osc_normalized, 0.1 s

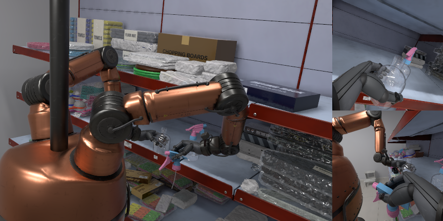R 365 -145 1255, -72 41 -56, 44 89 9, 6, tips 13 29 104, 17 48 105, 4 46 105, -10 45 102. L 493 10 1227, 29 -88 -36, -95 -32 1, 61, tips 13 -2 105, 18 -76 106, 3 -77 105, -11 -77 102. Camera -484 -770 1720, 75 60 -27, 64 -76 10

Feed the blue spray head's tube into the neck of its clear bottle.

[0.003, 0.021, 0.001, 0.000, 0.000, 0.000, 1.00, 0.000, 0.000, 0.000, 0.000, 0.000, 0.000, 0.000, 0.000, 0.000, 0.000, 0.000, 0.000, -0.128, -0.036, -0.093, 0.003, 0.023, -0.188, -0.16, 0.000, 0.000, 0.000, 0.000, 0.000, 0.000, 0.000, 0.000, 0.000, 0.000, 0.000, 0.000]
